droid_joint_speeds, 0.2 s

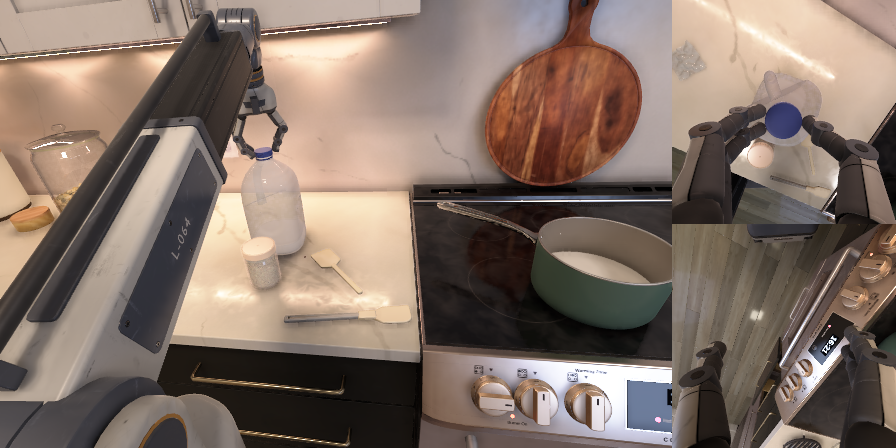R joints -14 102 227 0 -102 -76, 663 -13 161, 0 0 -100, 0 100 0, 126, tips 0 -75 146, 12 74 147, -12 74 147. L joints 67 111 220 -4 -97 108, 291 780 257, 2 24 -97, 100 -7 1, 39, tips 0 29 146, 12 -28 146, -12 -28 147. Torso joints 678. Camera 213 7 483, 25 82 -51, 94 -34 -8

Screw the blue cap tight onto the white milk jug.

[0.00, 0.00, 0.000, 0.00, 0.00, 0.00, 0.00, 0.000, 0.000, 0.000, 0.000, 0.000, 0.000, 0.000, 0.000, 0.000, 0.00, 0.00, 0.000, 0.00, 0.00, 0.00, 0.72, 0.000, 0.017, -0.002, 0.000, 0.014, 0.002, 0.000, 0.007, 0.000, 0.000]
